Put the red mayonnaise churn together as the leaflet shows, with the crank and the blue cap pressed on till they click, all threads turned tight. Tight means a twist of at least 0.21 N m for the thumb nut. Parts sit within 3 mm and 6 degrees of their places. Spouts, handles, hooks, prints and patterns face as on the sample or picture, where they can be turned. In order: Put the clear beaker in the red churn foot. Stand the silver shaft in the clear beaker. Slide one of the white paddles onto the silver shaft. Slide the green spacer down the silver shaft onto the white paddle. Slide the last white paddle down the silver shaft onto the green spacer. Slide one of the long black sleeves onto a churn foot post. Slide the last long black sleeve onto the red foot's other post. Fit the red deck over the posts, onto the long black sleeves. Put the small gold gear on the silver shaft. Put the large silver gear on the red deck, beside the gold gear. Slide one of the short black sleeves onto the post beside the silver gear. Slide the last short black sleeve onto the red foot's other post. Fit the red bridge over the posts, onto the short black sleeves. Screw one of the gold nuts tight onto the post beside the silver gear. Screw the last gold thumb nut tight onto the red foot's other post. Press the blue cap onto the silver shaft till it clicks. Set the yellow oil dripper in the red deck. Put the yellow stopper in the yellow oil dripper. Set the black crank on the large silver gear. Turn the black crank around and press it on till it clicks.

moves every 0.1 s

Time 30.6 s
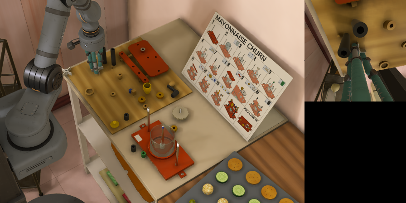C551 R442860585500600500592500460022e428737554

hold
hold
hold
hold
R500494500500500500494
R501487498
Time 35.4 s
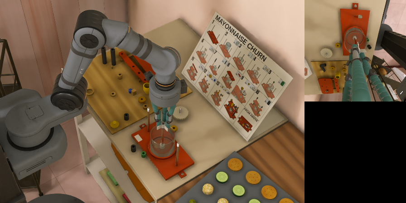C551 R510825487500600499481499402020e457724492

R500500500
hold
R501501500
R500506500
R500512500
R500521500
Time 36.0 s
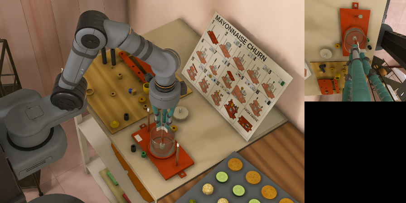C551 R510828487500600499481499402020e459725492

R500527500
R500530500
R499530500
R499529500
R500528500
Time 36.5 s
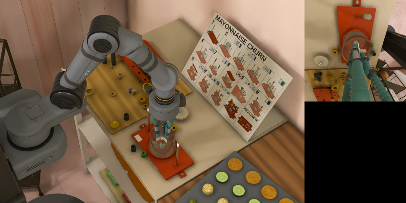C551 R510844487500600499481499402020e467729492

R500523500
R500517500
R499511500
R500506500
R500503500
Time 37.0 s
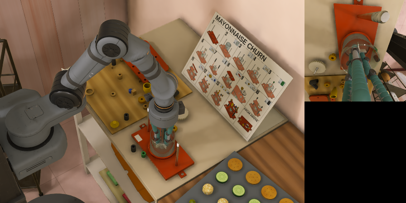C551 R510852487500600499481499402020e472733491

R500501500
hold
hold
R500500500500500500510
R500500500500500500504
hold
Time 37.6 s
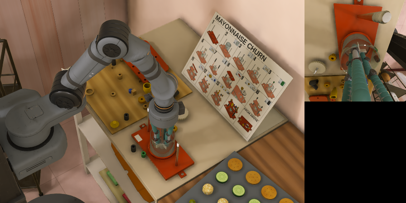C551 R510853487500600499481499402025e473733491

hold
hold
hold
hold
hold
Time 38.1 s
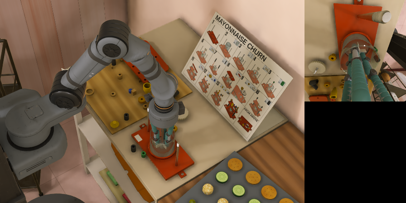C551 R510853487500600499481499402024e473733491

hold
hold
hold
R500493500
R500485500
R500476500
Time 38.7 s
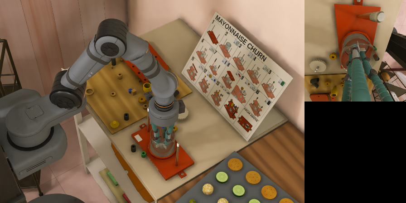C551 R510850487500600499481499402024e471731492

R500470500
R500467500
R500467500
R500467500
R499467500e483494503
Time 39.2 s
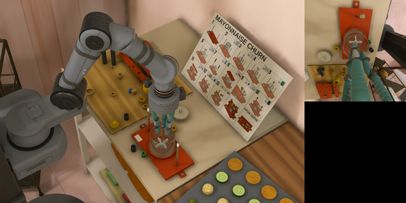C551 R510832487501600499481499402024e460725492

R496467498
R489470495500499500500
R475485487501494498500
R463503482503489497500
R463523483503488497500
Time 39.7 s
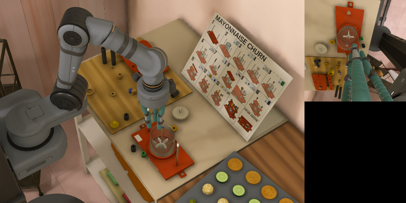C551 R500822482504600502490502401024e445721491

R472538487502491498500
R485547493
R494548497
R498542499e533511496
R500534500e527513500
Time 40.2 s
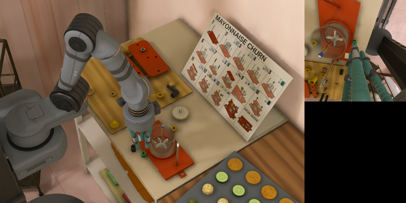C551 R492845478505600504498504400024e454724487

R500523501e517511500
R501514500499500499500
R501506499
hold
hold
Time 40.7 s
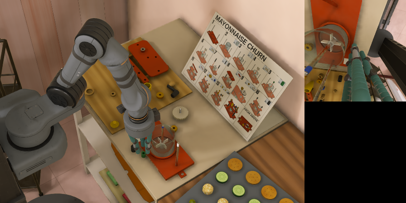C551 R492852478506600504498504400024e460727486

hold
R500500500
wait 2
R500504500
R501508501
R501513501e508509500
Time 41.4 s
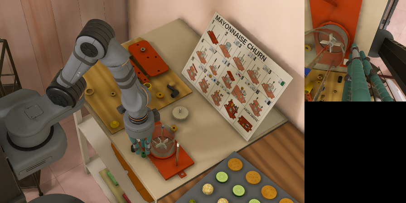C551 R492854479506600504498504400024e461728486

R501515501e508512501
R500512501e507510500
R500508500e504506500
Re501503500
hold
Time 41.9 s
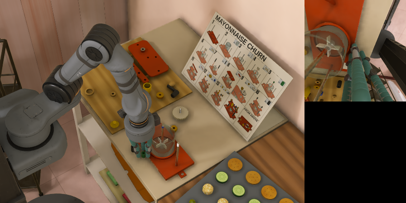C551 R492859479506600504498504400024e464732486

hold
hold
R500501500500500500490
R500501500500500500490
R500501500500500501490
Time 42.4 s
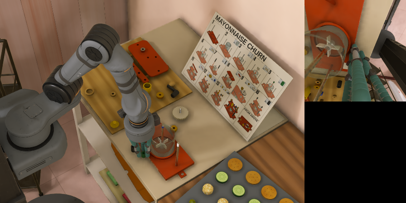C551 R492859479506600504498504400017e464732486

R500501499500500501491
hold
R500501500
hold
hold
R500495500
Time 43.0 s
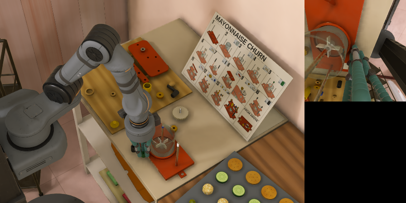C551 R492859479505600504498504400016e464732486

R500488500
R500478500
R500471500
R500468500
R500467500
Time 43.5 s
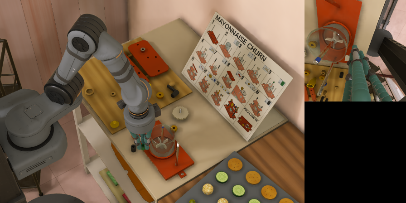C551 R492845479506600504498504400015e455726489

R500467500
R501466500
R503461501
R508456503
R519461507
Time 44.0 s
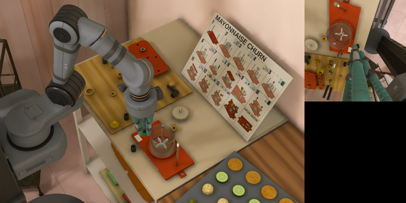C551 R494826479506600503497503400015e442721494

R530471512500500501500
R533485513500501501500
R530496512
R521503508500501500500
R512505505
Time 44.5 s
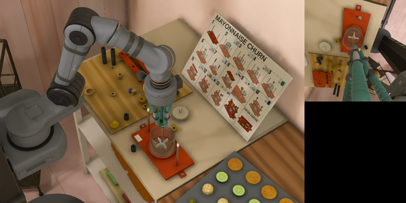C551 R509819485503600502496503400015e451723494

hold
R501501501
hold
hold
hold
R500502500500500499500
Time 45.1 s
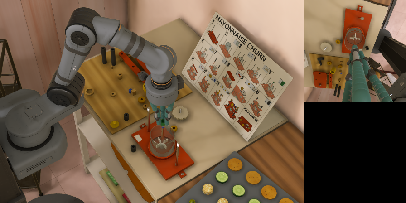C551 R509820486504600503496503400015e452724494

R500504500
R500505500500500499500
R500505500
R500505500
R500504500
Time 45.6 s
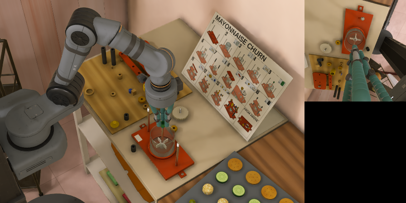C551 R509822486505600503496503400015e452724494

R500503500
hold
hold
hold
R500504500
R500510500
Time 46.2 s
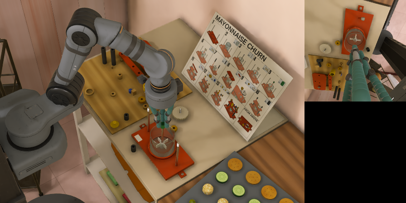C551 R509824486505600503496503400015e453724494

R500518499
R500524499
R501527500
R500527500
R500526500
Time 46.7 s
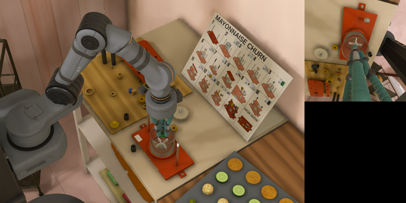C551 R510838485505600503496503400015e459727493

R500524499
R500519499
R500513500500501499500
R500508500
R500505500500500500500
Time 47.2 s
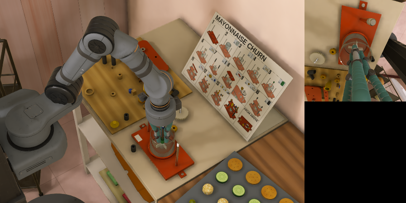C551 R510846485506600503495503400015e464730492

hold
R500501500
hold
hold
R500500500500500500510
R500500500500500500508
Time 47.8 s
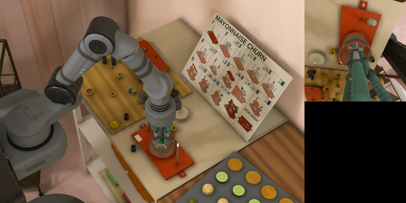C551 R510846485506600503495503400016e464730492

hold
hold
hold
hold
R500494500
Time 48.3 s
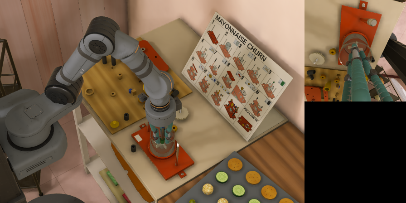C551 R510846485506600503495503400024e464730492

R500487500
R500478500
R500471499
R500467499
R500467500
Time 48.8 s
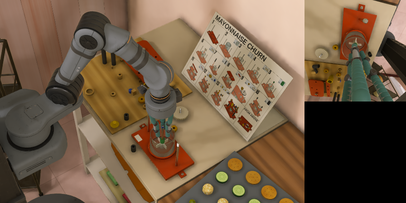C551 R510833485506600503495503400024e457726493

R500467501
R497467504
R487470513
R475475524
R467487534500499501500
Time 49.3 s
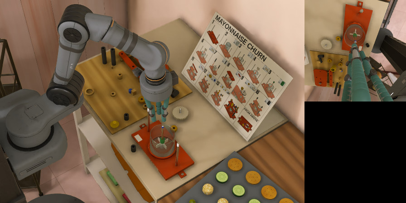C551 R504817490506600503495503400024e445722497

R464498537499497501500
R463507537499495501500e469497520
R463511536499495502500e472498518
R463513536500496502500e475499515
R464514536500496501500
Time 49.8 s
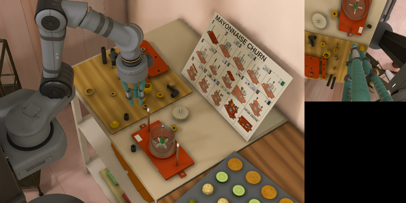C551 R484820510505600502502502400024e427720506

R464515535500496501500
R464515536500497501500
R464515536500497501500
R464515535500497501500
R464515535500497501500
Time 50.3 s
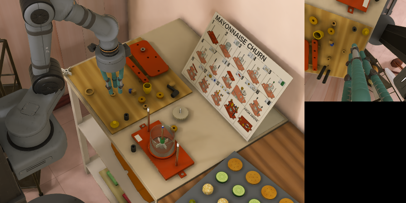C551 R465828529504600501509501400024e416720512

R464515536500496501500
R463515536500496501500
R464515536500497501500
R464515536500497501500
R464515536501497501500
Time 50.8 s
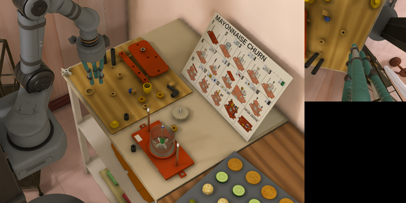C551 R445837549502600500515499401024e411721521

R464515536501497501500
R465514535501496501500
R465515535500495501500
R465515536500494501500
R465516535
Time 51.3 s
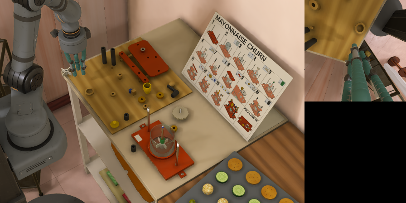C551 R426845568501600499523499403024e406726536

R467515533501498501500
R472513528
R479512523
R487509515
R493506508
